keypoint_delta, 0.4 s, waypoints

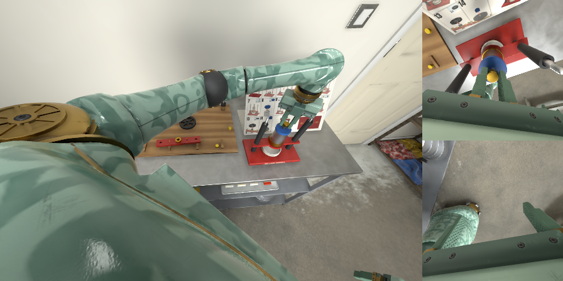R 533 638 -134, 0 100 0, 77 0 -64, 110. L 283 394 358, 0 100 1, 87 0 -50, 20. Base. Head 40 55. Camera 1391, 0 82 58, 100 0 0

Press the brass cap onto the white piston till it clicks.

R500500500500500500500500500 L499502501515500491489500505 B500500500
